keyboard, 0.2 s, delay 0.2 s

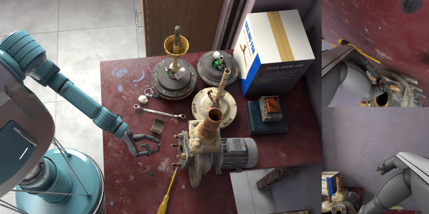R -272 700 -6, 40 60 69, 90 -40 -17, 96, tips 15 -12 123, 21 106 124, 4 106 125. L -14 1181 376, 99 14 6, 2 -48 88, 6, tips 15 -32 123, 15 -62 124, 6 -44 63. Camera 1256, 0 91 41, 100 0 0

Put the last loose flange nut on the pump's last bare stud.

L> d13 f2 w1 x6
